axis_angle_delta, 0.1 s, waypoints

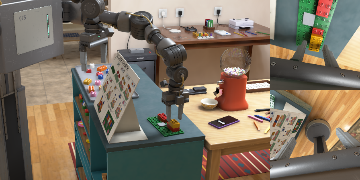R 456 -38 363, 0 0 -100, 0 -100 0, 110. L 648 282 66, -1 0 -100, 61 80 0, 44. Base. Camera 1295 -1184 803, -47 81 -36, 86 51 2

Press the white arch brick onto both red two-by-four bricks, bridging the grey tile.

right position: -0.1 0.0 0.0; rotation: 0.02 -0.98 0.20 0.1
left position: -0.8 0.6 1.2; rotation: -0.63 -0.72 -0.28 0.3
base: 0.0 0.0 0.0
